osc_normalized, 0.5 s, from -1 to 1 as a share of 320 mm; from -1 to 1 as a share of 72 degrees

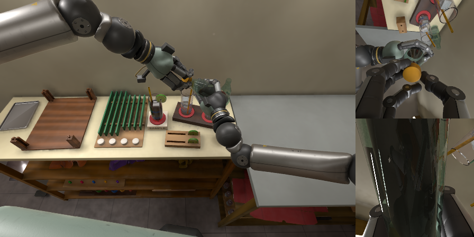R 651 -18 284, 93 37 6, -21 63 -75, 0, tips 0 -7 142, 23 3 144, 0 4 144, -23 2 143. L 572 45 370, 31 -68 -67, 95 28 15, 24, tips 0 17 143, 23 -16 147, 0 -25 147, -23 8 139. Base. Head 8 52. Camera 131 11 722, 61 9 -79, 14 -99 0

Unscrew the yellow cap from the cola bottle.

[0.001, 0.000, 0.000, 0.000, 0.000, 0.000, 1.00, 0.000, 0.000, 0.000, 0.000, 0.000, 0.000, 0.000, 0.000, 0.000, 0.000, 0.000, 0.000, 0.007, 0.014, -0.007, -0.239, 0.507, 0.505, 0.85, 0.000, 0.000, 0.000, 0.000, 0.000, 0.000, 0.000, 0.000, 0.000, 0.000, 0.000, 0.000, 0.000, 0.000, 0.000, 0.000, 0.000]
